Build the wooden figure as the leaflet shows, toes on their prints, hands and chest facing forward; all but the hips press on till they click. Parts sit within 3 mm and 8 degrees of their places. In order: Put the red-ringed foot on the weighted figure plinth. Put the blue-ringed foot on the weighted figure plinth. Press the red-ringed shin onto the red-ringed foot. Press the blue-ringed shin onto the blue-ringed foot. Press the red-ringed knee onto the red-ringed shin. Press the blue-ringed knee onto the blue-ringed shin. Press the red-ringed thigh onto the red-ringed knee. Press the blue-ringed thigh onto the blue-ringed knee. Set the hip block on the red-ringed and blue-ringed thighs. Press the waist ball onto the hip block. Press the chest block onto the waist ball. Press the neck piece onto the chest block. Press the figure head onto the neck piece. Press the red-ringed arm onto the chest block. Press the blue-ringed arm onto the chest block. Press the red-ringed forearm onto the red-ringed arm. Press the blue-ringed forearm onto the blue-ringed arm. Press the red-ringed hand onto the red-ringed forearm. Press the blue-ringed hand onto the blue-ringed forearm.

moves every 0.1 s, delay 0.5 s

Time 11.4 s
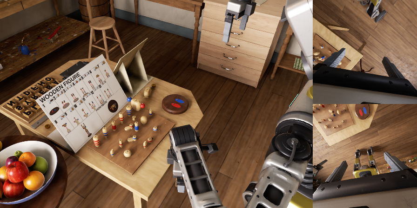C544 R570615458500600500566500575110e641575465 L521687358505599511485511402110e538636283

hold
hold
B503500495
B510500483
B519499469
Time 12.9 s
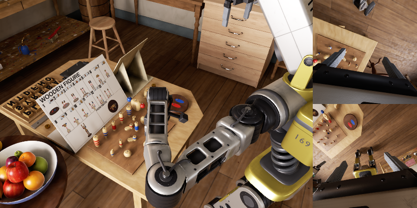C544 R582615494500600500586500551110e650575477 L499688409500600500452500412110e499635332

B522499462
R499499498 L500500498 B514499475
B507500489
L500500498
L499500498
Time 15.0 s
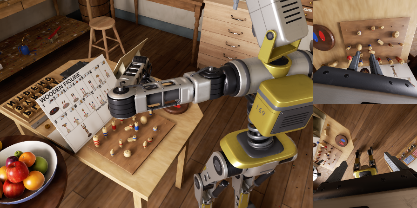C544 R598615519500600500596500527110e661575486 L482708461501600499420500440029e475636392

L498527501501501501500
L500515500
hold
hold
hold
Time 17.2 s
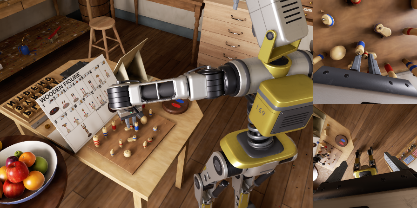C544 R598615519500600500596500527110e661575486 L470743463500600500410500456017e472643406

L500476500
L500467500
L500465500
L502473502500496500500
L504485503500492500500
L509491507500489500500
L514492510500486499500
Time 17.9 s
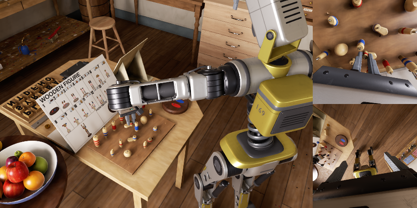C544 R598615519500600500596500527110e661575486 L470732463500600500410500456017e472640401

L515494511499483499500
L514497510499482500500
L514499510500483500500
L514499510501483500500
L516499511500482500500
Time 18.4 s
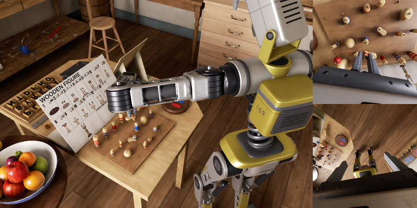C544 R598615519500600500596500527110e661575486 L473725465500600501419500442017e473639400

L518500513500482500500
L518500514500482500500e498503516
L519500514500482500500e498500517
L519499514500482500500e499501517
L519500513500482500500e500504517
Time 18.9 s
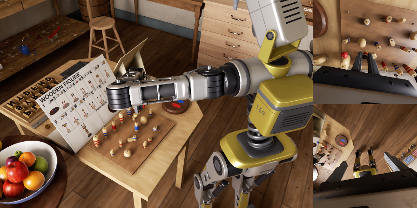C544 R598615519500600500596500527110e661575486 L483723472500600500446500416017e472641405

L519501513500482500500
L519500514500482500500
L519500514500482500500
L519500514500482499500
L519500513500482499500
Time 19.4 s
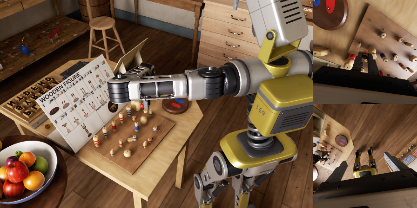C544 R598615519500600500596500527110e661575486 L492723479500600500474500403017e471643415

L519500513500482500500
L519500514501482500500
L520500514501482500500
L519500514500482500500
L518501513500482500500
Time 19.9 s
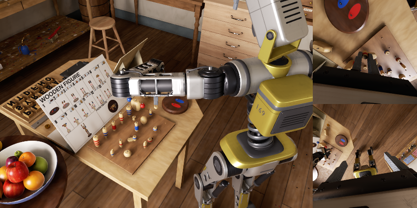C544 R598615519500600500596500527110e661575486 L502723487501600500509500400017e472646425

L517502512500482500500
L516502511500482500500
L514503510500482500500
L513504509500483500500
L512505509500484500500
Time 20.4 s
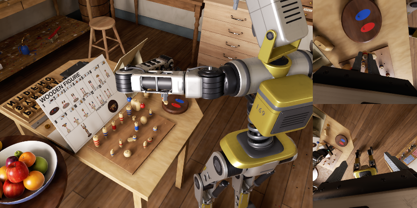C544 R598615519500600500596500527110e661575486 L513724494500600500542500409017e475649436

L511506508500484500500
L510509507500485500500
L509512506500487500500
L505512504501489500500e504504506
L503510502501492500500
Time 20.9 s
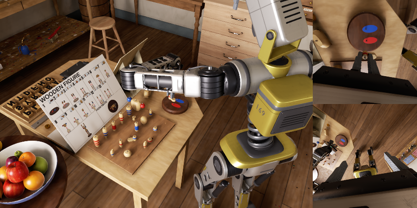C544 R598615519500600500596500527110e661575486 L521726500500600500572500430017e479653444

L501505501500496500500
hold
hold
L500500500500500500500
hold
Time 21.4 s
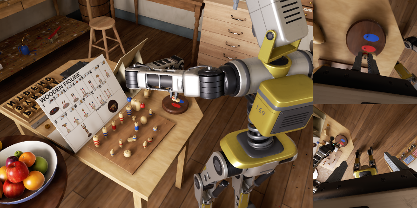C544 R598615519500600500596500527110e661575486 L524731502500600501584500446017e481656448

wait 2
L500508500
L500516501500499500500
L500518501
L499514500
L500508499
L500502500
hold
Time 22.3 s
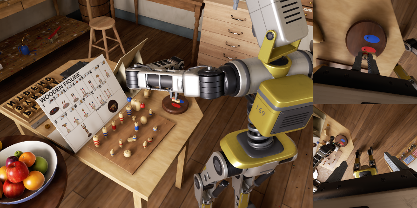C544 R598615519500600500596500527110e661575486 L524734503500600500585500447017e482658449

hold
L500504500
L500508500
L500510500
L500513499
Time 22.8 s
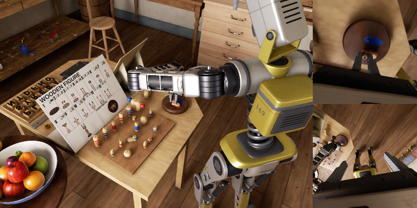C544 R598615519500600500596500527110e661575486 L524739503500600500585500448017e483659449

hold
hold
L499508499
L499504499
L499501499
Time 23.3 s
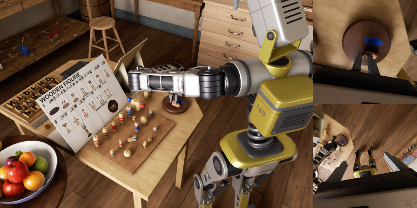C544 R599615518500600500596500527110e661575486 L524740503500600500585500448017e483660449

L499498499
hold
hold
hold
hold
L500499500
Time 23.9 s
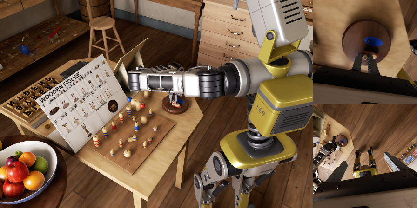C544 R598615519500600500596500527110e661575486 L524740503500600500585500448017e483660449

L500500500500500500512
hold
hold
hold
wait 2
L500490500
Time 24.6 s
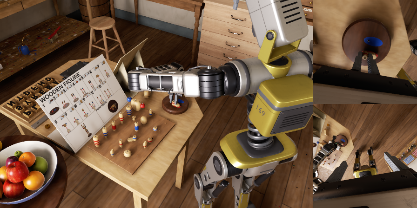C544 R598615519500600500596500527110e661575486 L524740503500600500585500448029e483660449

L498481498
L493482492500501500500
L486488483500503500500
L477491473500508500500
L470492465500513500500
L468492462499513500500
L468492461499512500500
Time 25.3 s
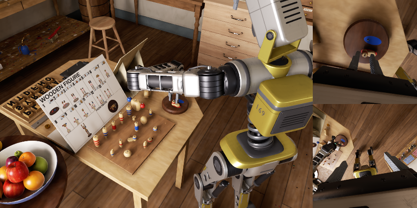C544 R598615519500600500596500527110e661575486 L524735502500600500585500448029e481657447

L467492461500512500500
L467493461500512500500
L468492461499511500500
L467492461499511500500
L467492462500512500500
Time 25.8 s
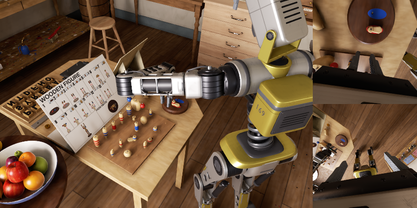C544 R598615519500600500596500527110e661575486 L509730485500600500574500433029e473649425

L468493462500512500500
L469498463500513500500
L470506465500513500500
L477517473499513500500e505496485
L484526481499513501500
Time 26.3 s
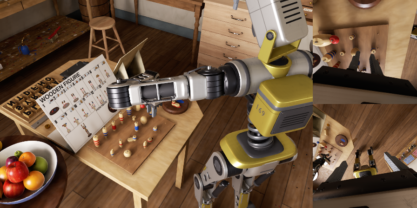C544 R598615519500600500596500527110e661575486 L491726463500600500558500418029e473639398

L491528490500510501500
L497524495500507500500
L499513499
hold
hold
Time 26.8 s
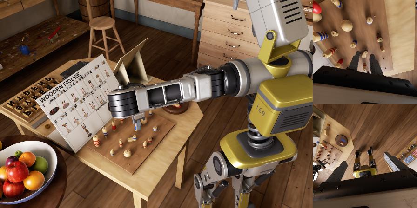C544 R598615519500600500596500527110e661575486 L477729446500600500536500407029e477634386

hold
hold
L500506501
L501513502
L501514501
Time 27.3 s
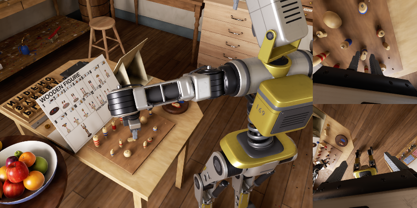C544 R598615519500600500596500527110e661575486 L475738443500600500528500404029e476635389

L500511500
hold
L500501500
L500500500
hold
hold
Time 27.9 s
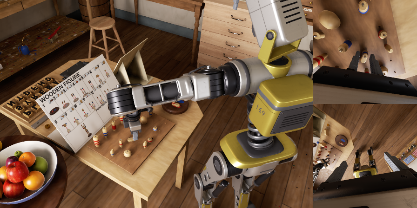C544 R598615519500600500596500527110e661575486 L475742444500600500528500404029e474637393

L500500500500500500471
hold
hold
hold
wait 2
L500489500
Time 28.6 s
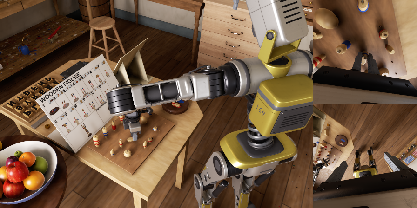C544 R598615519500600500596500527110e661575486 L475743444500600500528500404017e474637393

L501478500500498500500
L502474501500491500500
L503476504500485500500
L505479506500483500500
L507483509500483500500
L509487511500482500500
L510490513499482499500
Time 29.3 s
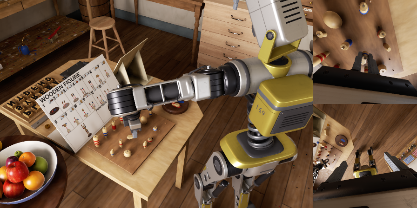C544 R598615519500600500596500527110e661575486 L475735444500600500534500406017e476634388

L512493515499482499500
L513495517500482500500
L515497518500482501500
L517499520500482500500
L518500521500482500500
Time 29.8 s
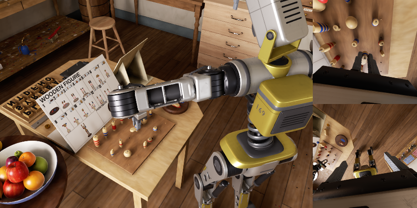C544 R598615519500600500596500527110e661575486 L479727449500600500563500422017e476634388

L518501522501481500500
L518502522501481500500
L518502523500482500500
L518501523500482500500
L518501522500482500500
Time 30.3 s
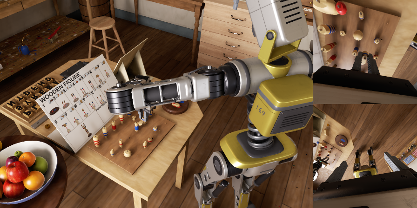C544 R598615519500600500596500527110e661575486 L488725460500600500586500448017e473638397

L518501522500481500500e499507527
L518501523500481500500e500506528
L519501522500482500500e502507528
L519502522500482500500
L518502522500481500500
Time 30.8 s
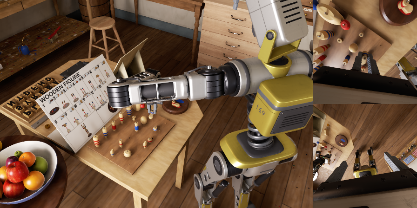C544 R598615519500600500596500527110e661575486 L498726472500600500598500481017e471644411

L518501522500481500500
L519501522500482500500
L518501523501482500500
L518501522501482500500
L518501522500482500500
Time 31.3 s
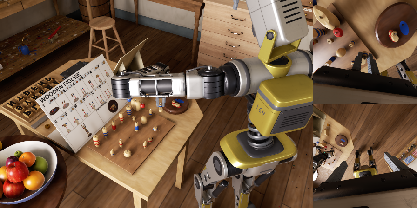C544 R598615519500600500596500527110e661574486 L509727486500600500598500520017e473648426

L518502522500482500500
L517502521500481500500
L515502518500481500500
L514502517500482500500
L513504516500483500500e511503518
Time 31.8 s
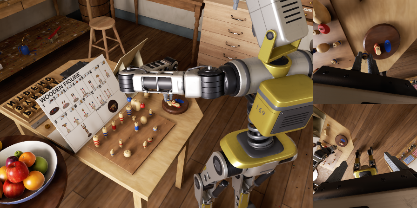C544 R598615519500600500596500527110e661575486 L518727497500600500587500550017e477653441

L513505515500484500500
L511507513501487500500
L508508510501491500500
L504506506500495500500
hold
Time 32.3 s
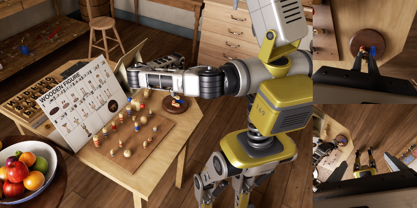C544 R598615519500600500596500527110e661575486 L527729508500600499562500578017e484657452

hold
hold
hold
hold
hold
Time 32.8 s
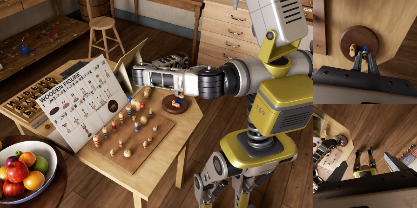C544 R598615519500600500596500527110e661575486 L530732512500600500552500585017e488659456

L499508500
L498515501
L499517501
L500514500
L500508499
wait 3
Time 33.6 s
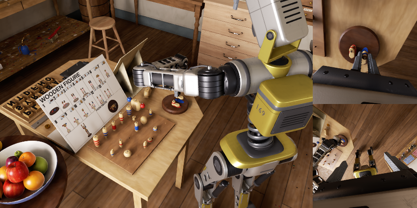C544 R598615519500600500596500527110e661575486 L529736512500600500552500585017e489661457

hold
L499505500
L499509500
L500510500
L500511500
L499512500
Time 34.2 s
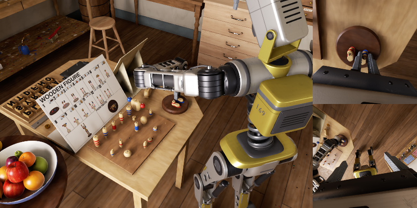C544 R598615519500600500596500527110e661575486 L530739512500600500552500585017e489662456

hold
hold
hold
L499506500
L499503500
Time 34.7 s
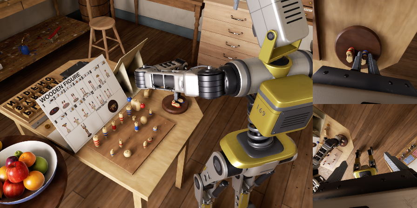C544 R599615518500600500596500527110e661574486 L530741512500600500552500585017e490663457

L499500500
L499497500
hold
hold
hold
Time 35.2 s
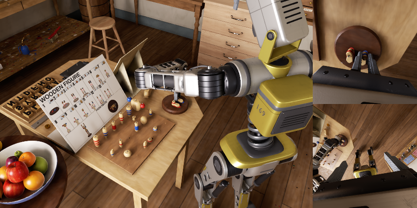C544 R598615519500600500596500527110e661575486 L530741512500600500552500585017e490663457

L499498500
L499499500500500500512
hold
hold
L501500501
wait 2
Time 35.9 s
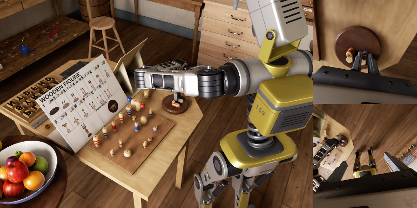C544 R598615519500600500596500527110e661575486 L530741512500600500552500585017e489663456

hold
L500489500
L499478499500502500500
L493470496500508500500
L486469492500515500500
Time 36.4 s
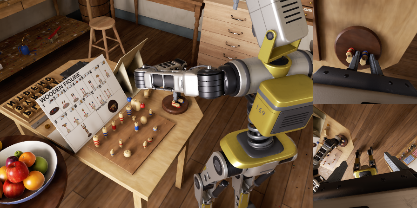C544 R598615519500600500596500527110e661575486 L530741512500600500552500585029e489663456

L474475486500522500500
L464484480500527500504
L458492477500528500500
L456496476499526500500
L456498476499524500500
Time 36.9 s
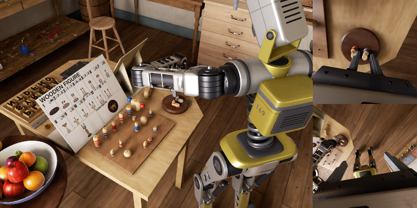C544 R598615519500600500596500527110e661575486 L525728509500600500566500575029e485657453

L456498476500524500500
L455498475500524500500
L455498476500524500500
L456498476500524500500
L456498476500524500500
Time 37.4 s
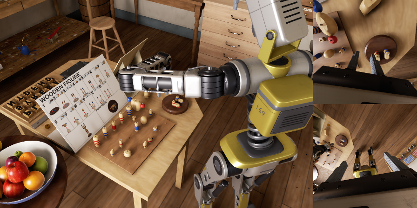C544 R598615519500600500596500527110e661575486 L502724497500600500594500535033e475650435

L456498476500524500500
L456499476500525501500
L458501477500526501500
L463504480500526500500
L473509485500520500500
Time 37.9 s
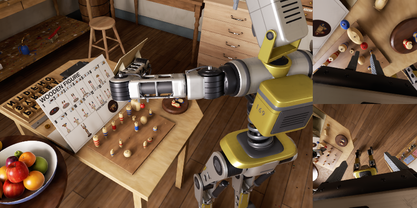C544 R598615519500600500596500527110e661575486 L480723484500600500600500495033e471645416

L483512491500513500500
L492508496500506500500
hold
hold
hold
